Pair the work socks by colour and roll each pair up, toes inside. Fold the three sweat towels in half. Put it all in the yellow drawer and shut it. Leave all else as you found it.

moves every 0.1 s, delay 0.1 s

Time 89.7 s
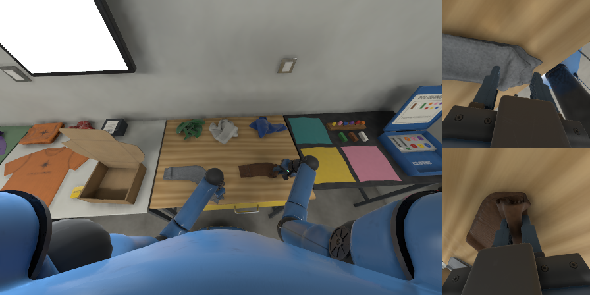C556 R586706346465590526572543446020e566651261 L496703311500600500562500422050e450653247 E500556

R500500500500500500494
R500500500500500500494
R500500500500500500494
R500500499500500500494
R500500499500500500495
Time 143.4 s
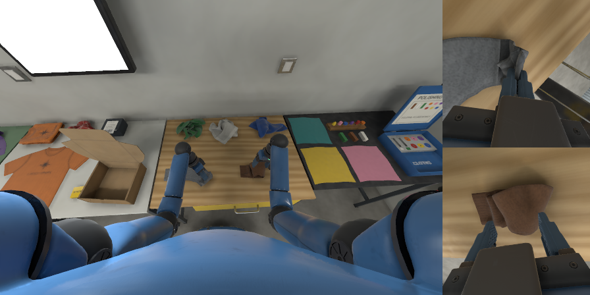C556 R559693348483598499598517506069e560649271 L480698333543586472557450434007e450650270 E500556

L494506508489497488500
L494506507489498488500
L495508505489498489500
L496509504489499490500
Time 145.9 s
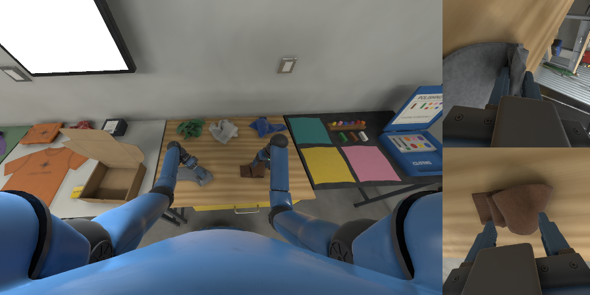C556 R559693348483598499598517506069e560649271 L477702336566559453540420457024e445643288 E500556

L490491510510497506500
L490489511513497508503
L493490507513498509500
L498490502513499510508
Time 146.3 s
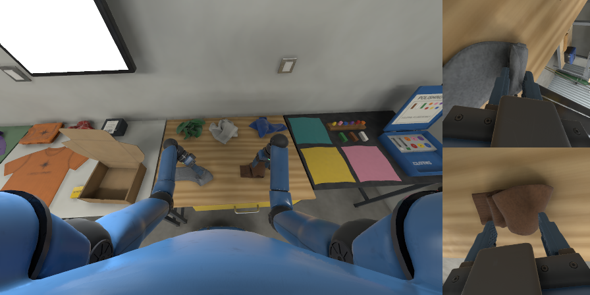C556 R559693348483598499598517506069e560649271 L473699340562570464549430447024e445645282 E500556

L502490498512501511500
L504490496512502512505
L505491494512501512500
L506493493511501512504
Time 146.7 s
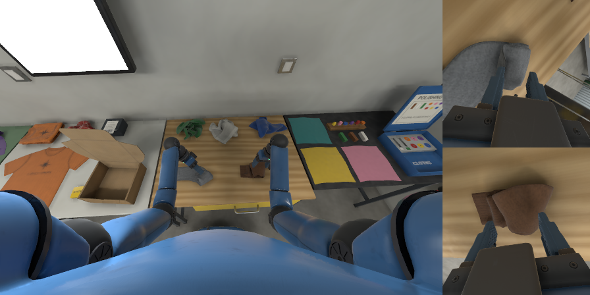C556 R559693348483598499598517506069e560649271 L473694340548585479558451435037e448649273 E500556

L506496494510501513500
L505498495510501513505
L504500495509502514500
L504501495507502515504
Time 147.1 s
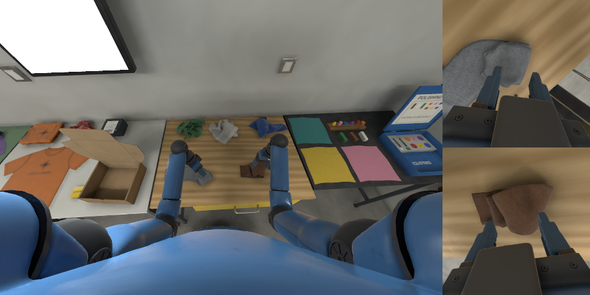C556 R559693348483598499598517506069e560649271 L476692338530595494565475428046e451652263 E500556

L504502495506501515500
L503503495506501515504
L503504496507501515500
L504505496507501515500
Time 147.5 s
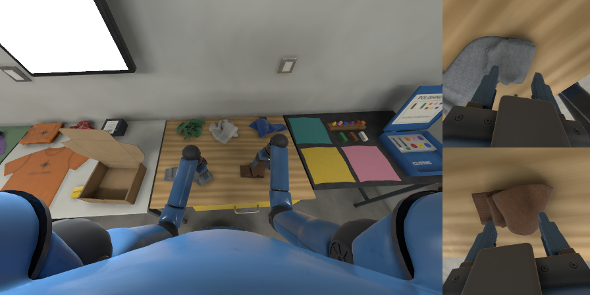C556 R559693348483598499598517506069e560649271 L477693335507600504566498425054e452652258 E500556

L503505497505501512500
L502504498503501508500
L501502499502500504500
L500500500501500501503
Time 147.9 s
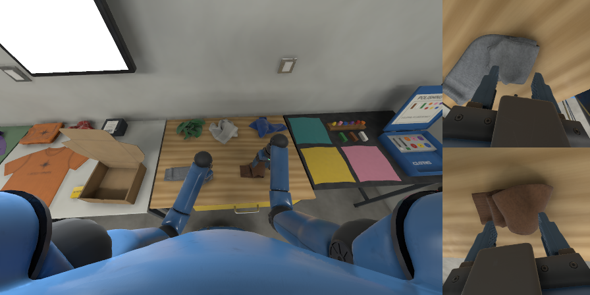C556 R559693348483598499598517506069e560649271 L479695334488598513563517425054e453653255 E500556

hold
hold
hold
hold
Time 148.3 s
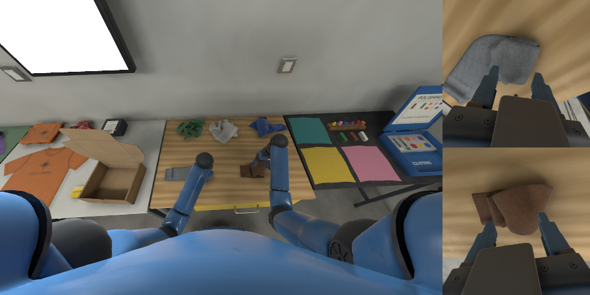C556 R559693348483598499598517506069e560649271 L479695334488598513564518425057e453653255 E500556

hold
hold
L501507501499500499503
L501514502497500498510
L501518502497501497500
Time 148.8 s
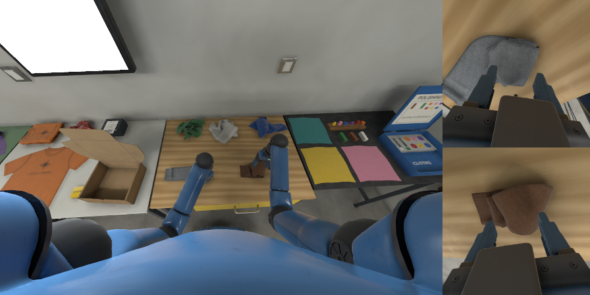C556 R559693348483598499598517506069e560649271 L479697334489599512564516425066e453653255 E500556

L501520503497502497500
L501518502498501498500
L500514501
L499512501
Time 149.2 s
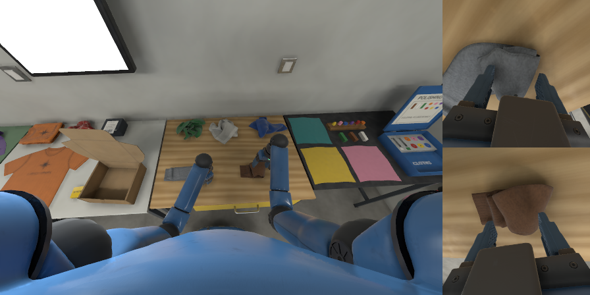C556 R559693348483598499598517506069e560649271 L479705335493599508563511423067e453653257 E500556

L499509500
L499505500
hold
hold
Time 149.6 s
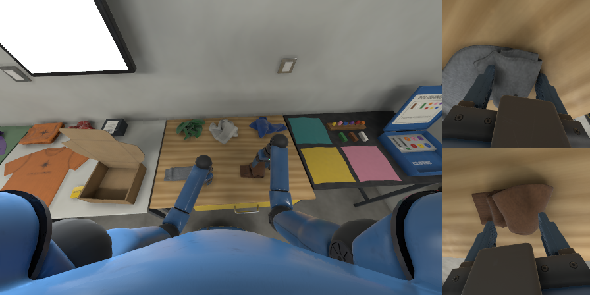C556 R559693348483598499598517506069e560649271 L479709336493599508563511423067e453653257 E500556

L500500500
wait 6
L500500499500500501493
L500500499501500501486
L501500499501500501500
L501500498501500501480
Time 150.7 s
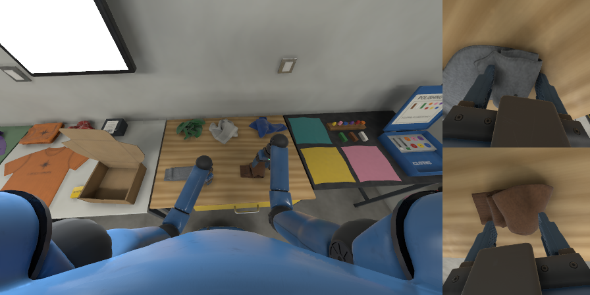C556 R559693348483598499598517506069e560649271 L479709336492599509563513423066e453653256 E500556

L501500499502500501500
L501500499502500502490
L501499499502500502490
L500499499503500502495
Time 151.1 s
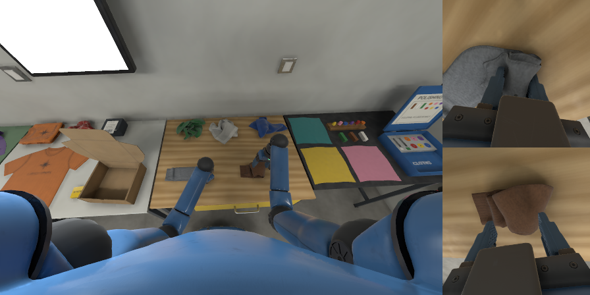C556 R559693348483598499598517506069e560649271 L479709335489599512563516424037e453653255 E500556

L500500499503500502500
L501500499503500503490
L501499499504500503500
L500499499505500503490
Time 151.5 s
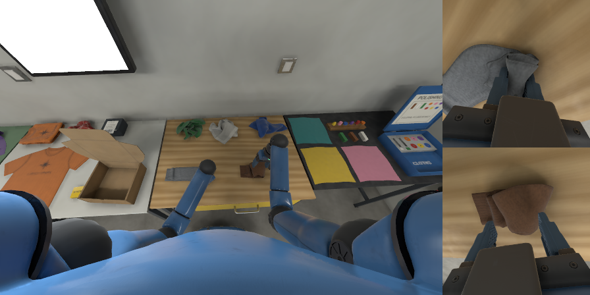C556 R559693348483598499598517506069e560649271 L480709335485597517562522425027e453653254 E500556

L500500499505500504490
L501500499506500506493
L501500499508500507500
L500499499510500508493
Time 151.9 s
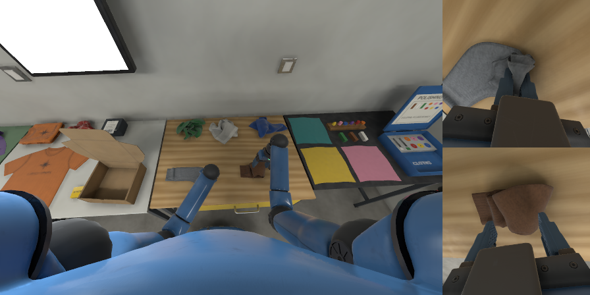C556 R559693348483598499598517506069e560649271 L480708334477593527559536428014e452653250 E500556

L500499499508500506500
L501499499504500504500
L500500500502500502500
hold
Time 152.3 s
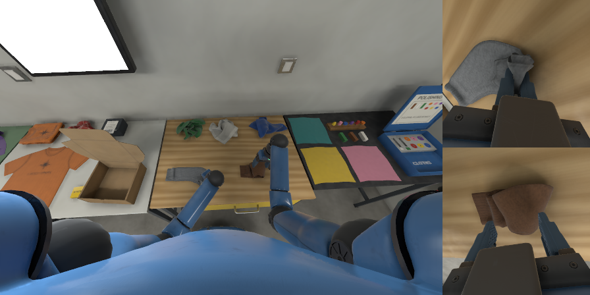C556 R559693348483598499598517506069e560649271 L480708334471589534557545431012e451653249 E500556

L500500500
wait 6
L500496500497500497500
L500492499494500494500
L500489499492500492500
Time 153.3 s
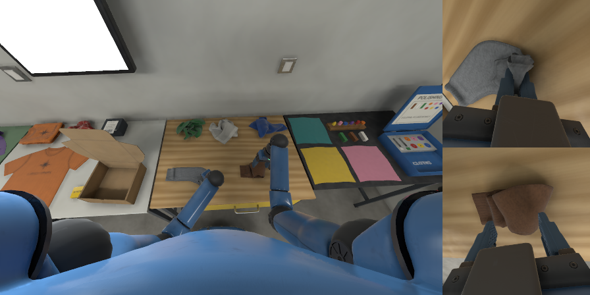C556 R559693348483598499598517506069e560649271 L480708334472590533557543430012e451653249 E500556

L500486500490500490500
L499486501488499488500
L499489501488499488500
L499493501489499488500
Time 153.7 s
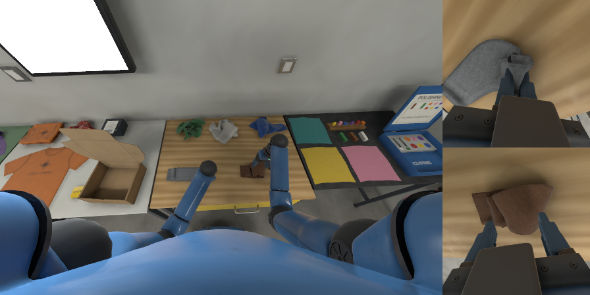C556 R559693348483598499598517506069e560649271 L480702334489598517563520425012e452653253 E500556

L498495502490498487500
L497496503491497487500
L496496504491496487500
L496497505491496486500
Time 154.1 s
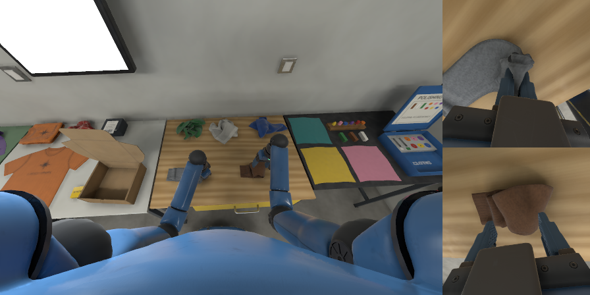C556 R559693348483598499598517506069e560649271 L479700335505600503567499426012e452653257 E500556

L495497506491496486500
L494497506491496487500
L494497506491496487500
L494498505491496487500
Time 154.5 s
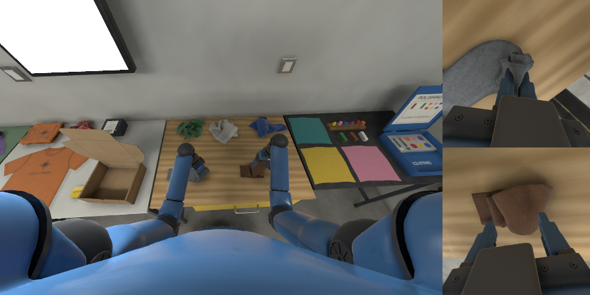C556 R559693348483598499598517506069e560649271 L477698337526596490569474432012e451651264 E500556

L494498505491495487500
L494499505491494487500
L494501504490494488500
L493502505490493488500
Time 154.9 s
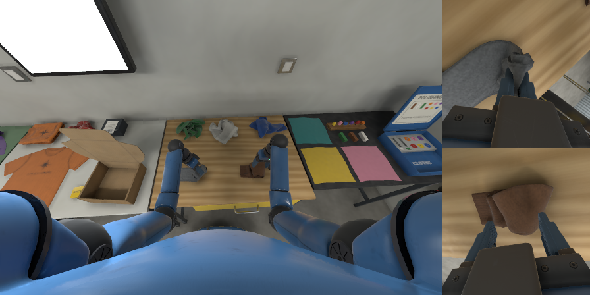C556 R559693348483598499598517506069e560649271 L474698340546587480566452442012e448650272 E500556

L493503505491493488500
L493505504491493489500
L493505504490493489500
L493507504490494488500
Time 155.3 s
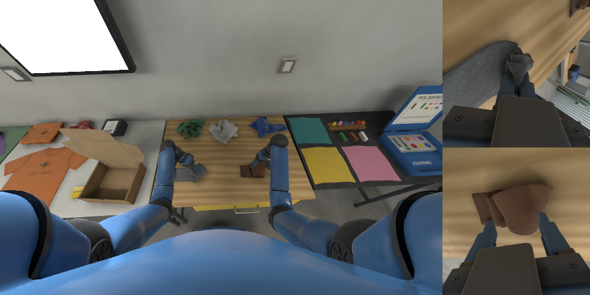C556 R559693348483598499598517506069e560649271 L471699342563573474561433457012e444647278 E500556

L494508503490495489500
L495507502492497491500
L497506501495498494500
L498503500497499497500
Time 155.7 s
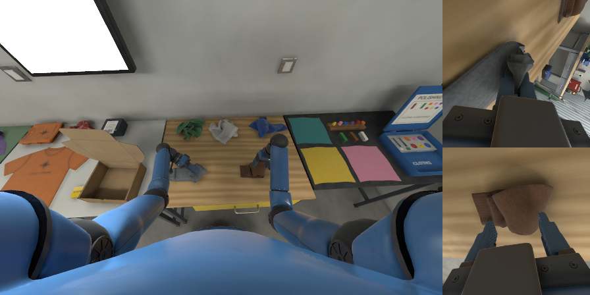C556 R559693348483598499598517506069e560649271 L468703343576557469550418473011e440643288 E500556

hold
hold
hold
hold
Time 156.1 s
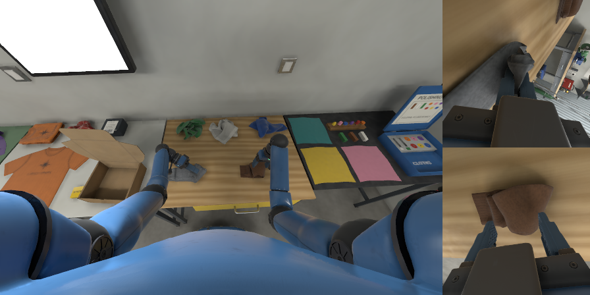C556 R559693348483598499598517506069e560649271 L468703344578554469549416475011e439641290 E500556

hold
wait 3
L501498500500500500510
L502497499500500500509
L503496499
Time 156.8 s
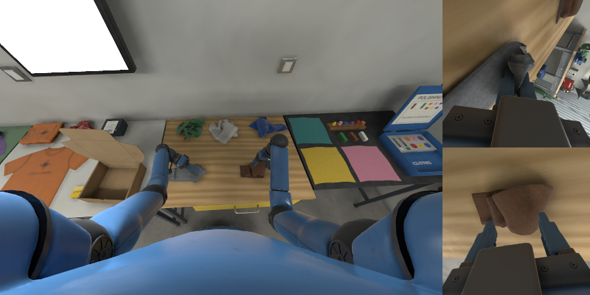C556 R559693348483598499598517506069e560649271 L468703344578555469549416475011e439641290 E500556

L502496498500500500507
L502496498
L501496499
L496495502502499502500
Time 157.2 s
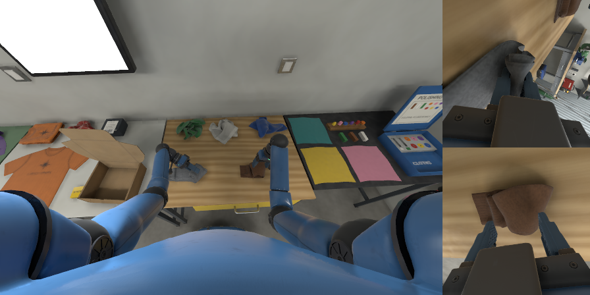C556 R559693348483598499598517506069e560649271 L469701343578555469549416475028e440643287 E500556

L491494505504498505500
L487491507507497508500
L486489507509497511503
L491489504509498512500
